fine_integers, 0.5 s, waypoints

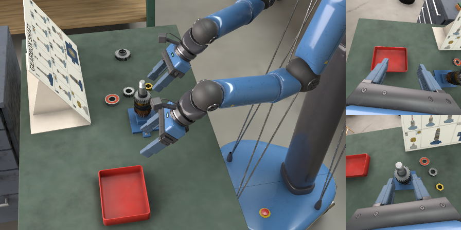R 543 54 161, 67 5 -74, 9 -100 0, 45. L 613 309 189, 66 -11 -74, -17 -99 -1, 74. Base. Camera 740 1128 1155, -16 -67 -72, -98 21 3
54298,5369,16066,-29032,-1276,-11207,4486,61276,30897,18893,28679,-2515,11065,7400,0,0,0

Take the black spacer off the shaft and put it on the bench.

58658,6123,13830,-29015,-1282,-11174,4486,61399,30921,18806,28675,-2517,11059,7400,11,2,-3
